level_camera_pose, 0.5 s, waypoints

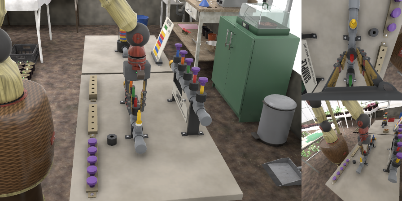R -34 589 1084, -1 100 1, -97 0 -24, 35. Camera 697, 2 46 89, 100 -4 0
R492647521499600501403500476035

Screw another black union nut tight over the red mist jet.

R492648521499600500434499575025
